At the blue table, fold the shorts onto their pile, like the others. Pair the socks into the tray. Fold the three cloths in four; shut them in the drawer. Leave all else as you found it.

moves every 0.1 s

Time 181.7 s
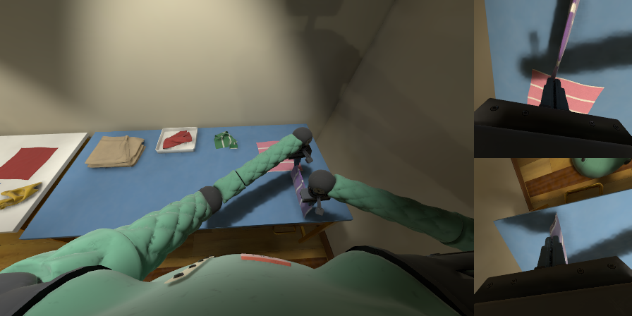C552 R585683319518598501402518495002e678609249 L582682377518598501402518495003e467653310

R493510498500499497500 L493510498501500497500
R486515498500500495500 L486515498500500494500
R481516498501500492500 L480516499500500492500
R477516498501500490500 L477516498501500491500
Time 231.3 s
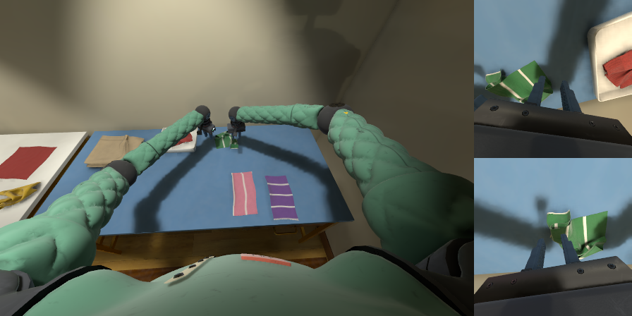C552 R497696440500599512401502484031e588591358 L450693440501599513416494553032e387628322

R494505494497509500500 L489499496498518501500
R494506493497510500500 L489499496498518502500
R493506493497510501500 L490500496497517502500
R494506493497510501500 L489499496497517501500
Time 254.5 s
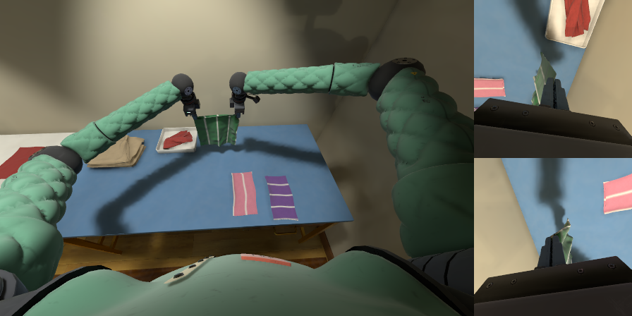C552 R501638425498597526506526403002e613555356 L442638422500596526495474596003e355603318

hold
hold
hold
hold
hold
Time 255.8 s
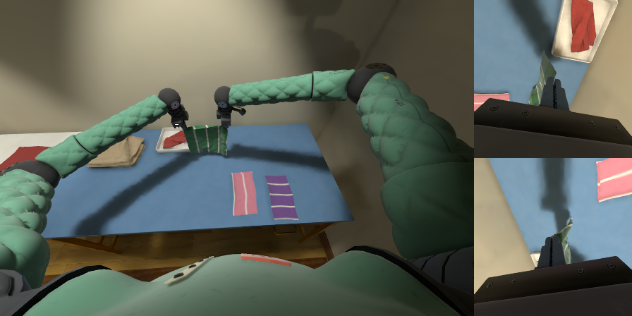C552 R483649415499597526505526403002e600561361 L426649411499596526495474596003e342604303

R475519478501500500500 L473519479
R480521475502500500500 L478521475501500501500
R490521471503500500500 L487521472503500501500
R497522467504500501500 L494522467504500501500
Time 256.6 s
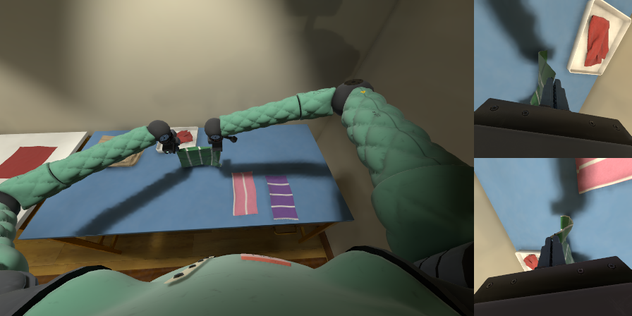C552 R475667391498594534505534406002e595573362 L417666388499594535495465594003e328606280

R504525467504500500500 L501525467504500500500
R504525467504501500500 L501525467504500501500
R504523468504501500500 L502524468504500501500
R504525466504500500500e492520497 L502525467503500501500
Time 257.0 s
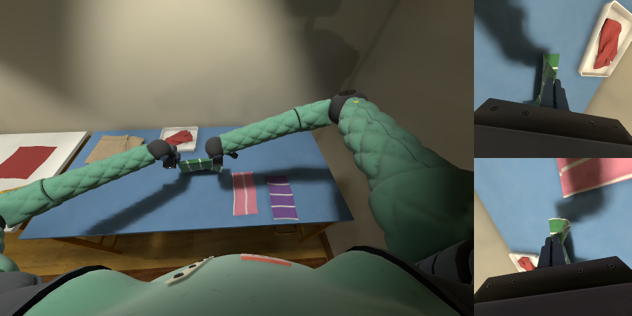C552 R475677378498592540505540408002e595581361 L418677374499592540495460591003e325608270

R504524467504500500500 L501524468503499501500
R504525467503500500500 L501525467504499501500
R504525467503500500500 L501525467504500501500
R504524467504500500500 L501524467504500501500
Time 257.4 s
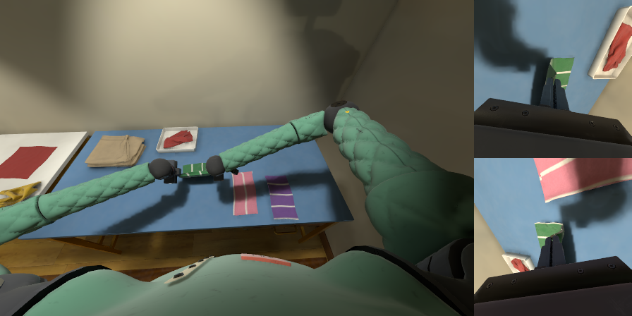C552 R476687365497590544505544411002e593590359 L419687361498589545495455589003e323610261

R504525466504500500500e490524494 L502525467504500501500
R504524468504500500500 L502524468503500501500
R504524468504500499500 L501524468503500501500
R504524467504500500500 L501525467504500501500e499505485
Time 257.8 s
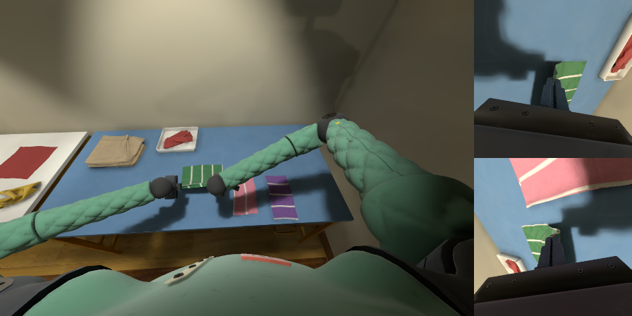C552 R477696353497587549505549413002e589600356 L420696350498587549495451587003e322613252

R504524466504500500500 L501525467504499501500
R504525466504500500500e488526491 L501525467504499501500
R504525467504500500500e487524491 L502525467504500501500
R504523468503500500500e488525489 L502524468504500501500
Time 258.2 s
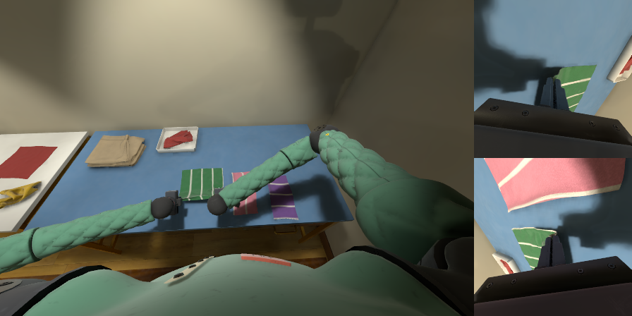C552 R477707340497584554505554416002e585611353 L420707336498584554495446584003e321615245

R504519473503501500500e491522490 L501519473
R504514481 L501514481502500500500
R502508489501500500500 L500508489
R502503496
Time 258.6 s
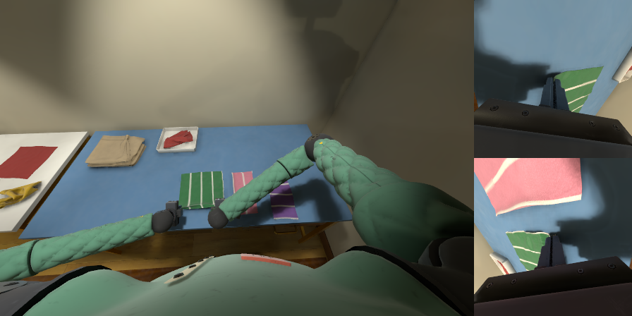C552 R478714330497582557504557418002e583618350 L421714327498582558495442582003e322617240

hold
hold
hold
hold
hold
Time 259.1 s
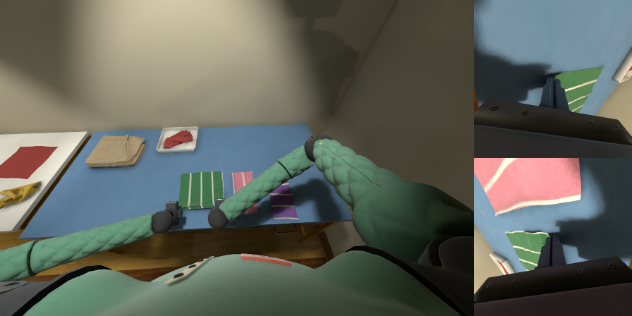C552 R478714330497582557504557418002e583618349 L421714327498582557495443582003e322617240

R502499498500500499510 L499500499500500501508
R502498498500500499520 L499499499500500501519
R502497498 L500498498
R501497498
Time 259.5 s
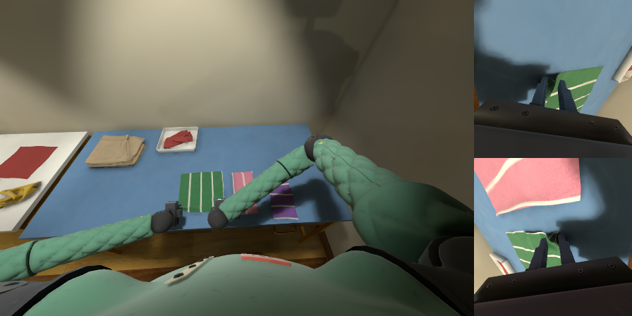C552 R478713330497582557505557418022e583618350 L421713326498582557496442582022e322617240

R501498498 L501498499
hold
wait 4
R502499499 L502499499
hold
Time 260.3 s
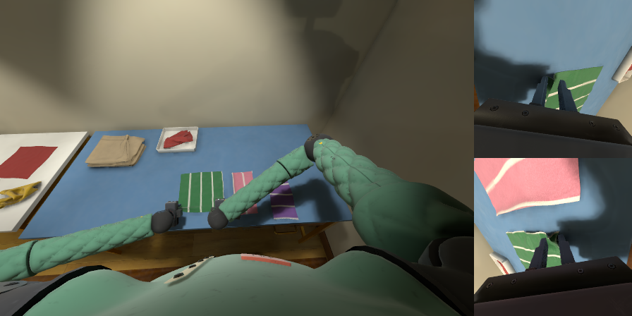C552 R479713330498582557505557418022e583618350 L421713326497582557496443582022e322617240

L502499499
R501499500
hold
hold
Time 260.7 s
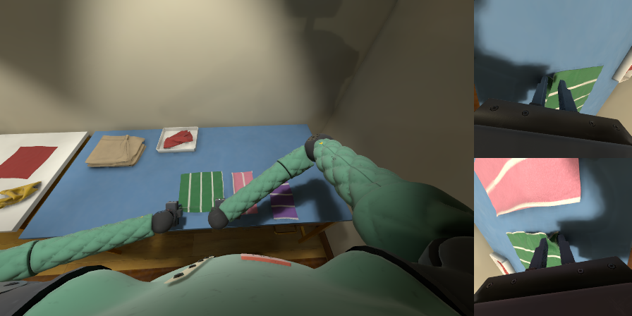C552 R479714330498582557505557418022e583618350 L421713326497582557496443582022e322617240

R501498493 L501498493499500500500
R501497486499500500500 L501497486
R502496478498500500500e497504498 L502496479498500500500
R503495474497500500503e498504498 L503495474496500500503
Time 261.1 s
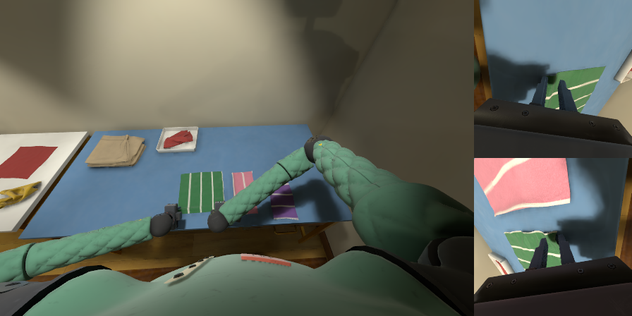C552 R479713324498583556505556417022e583619349 L421713321498583556495444583022e321616238

R505490475495500500500e502501499 L500489475495500500500
R507484480493500500506 L497483479493500500507
R509478487492500500500 L495479486492500500500
R510476491491500500504 L493476490491500500503
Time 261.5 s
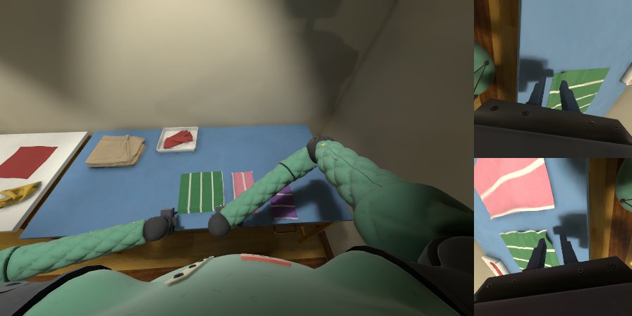C552 R481708317498587549505549413028e586618349 L420708313498587549495451587029e317609237

R511474493491500499500 L492474491491500500500
R510475492492500499500e512483506 L492475491492500499500
R508479494493501500500 L494479493493500499500
R506485495495500500500 L496485495495500500500
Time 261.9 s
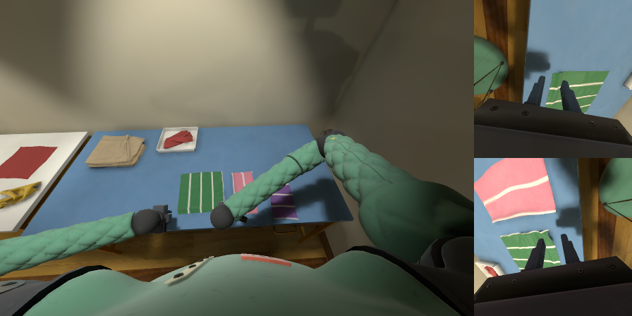C552 R485697313498593536505536407032e592612350 L416697309499593536495464593032e313599237

R504492497 L498491497
R502497499499500500503 L500496498499500500503
hold
hold
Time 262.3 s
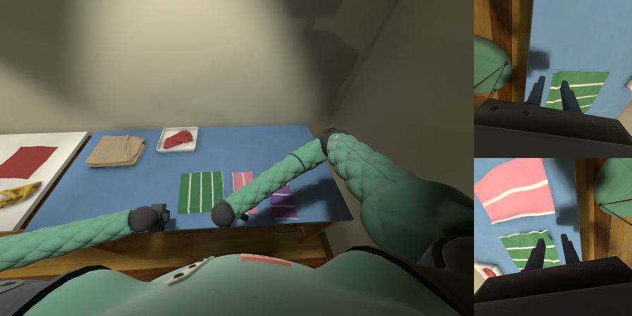C552 R486695313498594534505534406033e594611351 L415695309499594534495466594032e312597237

hold
hold
hold
hold
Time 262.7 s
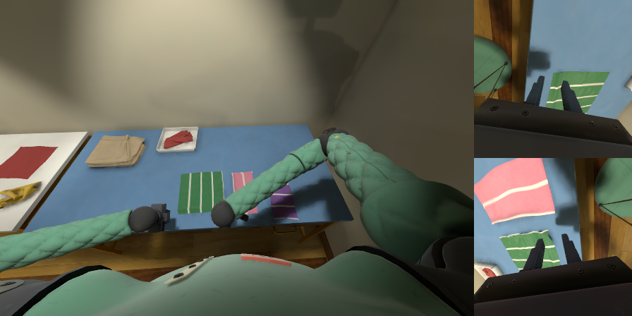C552 R486695313498594534505534406035e594611351 L416695309499594534495466594035e312597237

hold
hold
R498499505500503501500 L503499501500496500500
R495499511499507501500 L506500502499492499500
R491499518498512502500 L510500504498488497500
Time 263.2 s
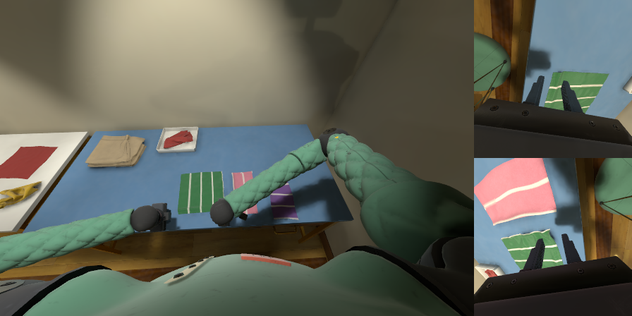C552 R485695315499594534502534406035e594612350 L416695309498594534491466594035e313600238

R488499523497515503500e499503499 L511500505497485496500
R487499525497516504500e498503499 L513500506497483496500
R487499526497516504500 L513501506497483497500
R488499526497516504500 L513501505497483497500
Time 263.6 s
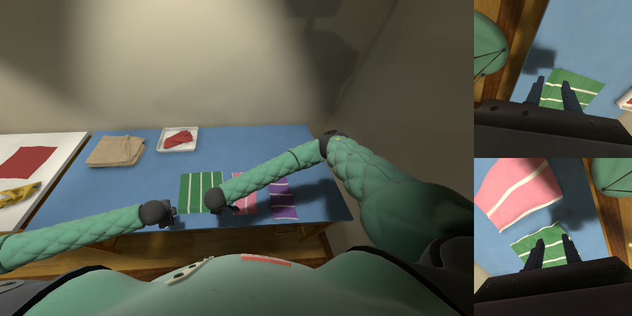C552 R479696326502596528477528407035e594614349 L422696312496596528465472589035e317608241

R488498525497515503500 L513500505497483496500
R487498525497515503500 L513500505497483496500
R487499525497516504500 L513500505497483496500
R487499525498516504500e493506499 L513501505497483496500
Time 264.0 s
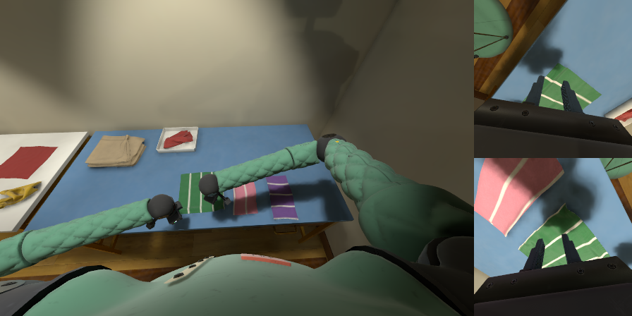C552 R474695336503597524458523412035e592617348 L426697314495597523445478581035e322616244

R487499526498516504500e490505500 L514501505497483496500
R487499525497515503500 L514500505497484497500e512517510
R487499525497516504500 L514500505497483496500e512516510
R487498525497516504500 L514501506497483496500
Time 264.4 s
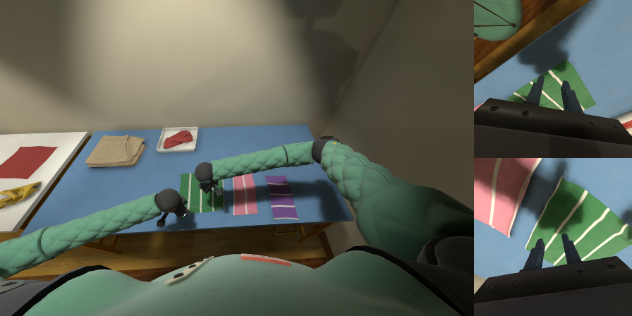C552 R467695349503598518434516426035e589619347 L432698317496599516423486562035e327624247

R487498525497516503500 L513501505497483496500
R486498525498515503500 L514500505497483497500
R486499525498515504500 L514502505497483497500
R487499525497516504500 L514503505497484497500
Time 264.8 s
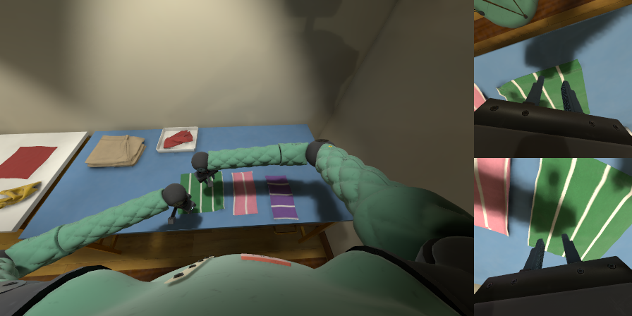C552 R461695360502599513418509443035e584623346 L438699320498599511409493541035e333632248

R487500525497516503500e483505500 L514504505497483497500
R485503524497515503500e479505500 L514505505498483498500
R481507523497515503500e475508498 L515507505497483498500
R480515521497516502500e470512496 L514508505497483499500
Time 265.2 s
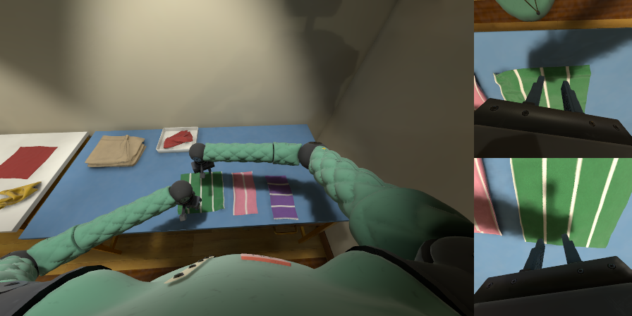C552 R454698371500600507407503464035e577626345 L443702322499600506401498517035e340640249

R477520520496516501500 L515511504497483499500
R478525519496515500500 L515515504497483499500
R481528517497513500500 L514519505497484499500
R489528509498508501500 L510523502498490500500
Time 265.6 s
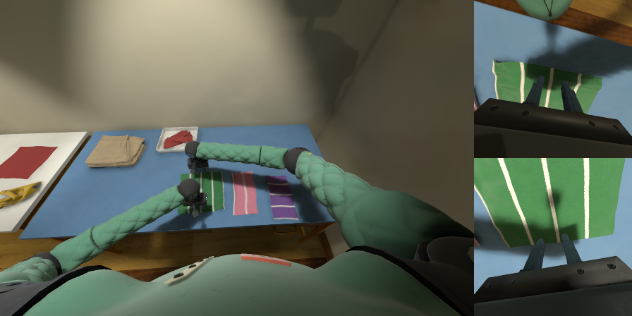C552 R444709379501600500401501486035e563632342 L449709325500600501400500491035e349649249

R497523503 L505522500499496500500
R501513499 L502513499
hold
hold
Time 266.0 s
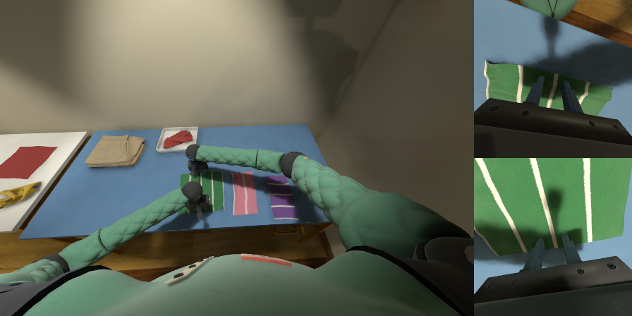C552 R443715380500600500401500488035e560634340 L451715325500600499401500488035e352652247

hold
hold
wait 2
R501497500
hold
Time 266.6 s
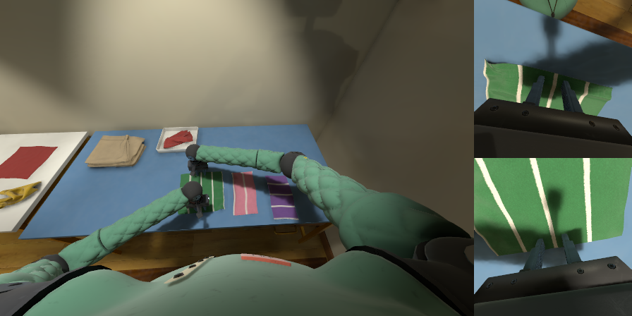C552 R443715380500600500401500488035e560634340 L450715325500600500401500488035e352652247

R501498499
hold
hold
R501501499 L501501499
R502504499e494499501 L501504499
